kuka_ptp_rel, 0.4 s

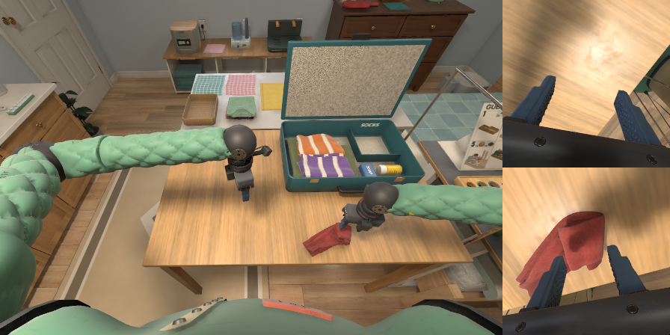R joints 64 74 -108 131 -126 62 -106, 432 -364 879, 1 6 -100, -14 -99 -6, 49. L joints 60 36 -83 128 64 -96 15, 507 14 1022, 0 0 -100, -96 -27 0, 71. Torso joints 867. Base. Head 0 52. Camera 121 -22 1621, 62 1 -79, 0 -100 -1

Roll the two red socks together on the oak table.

R: PTP_REL {A1 -3.34, A2 1.61, A3 -0.18, A4 -3.94, A5 1.93, A6 -11.76, A7 -2.10}
L: PTP_REL {A1 -0.01, A2 0.05, A3 0.03, A4 -0.13, A5 0.05, A6 0.08, A7 -0.16}
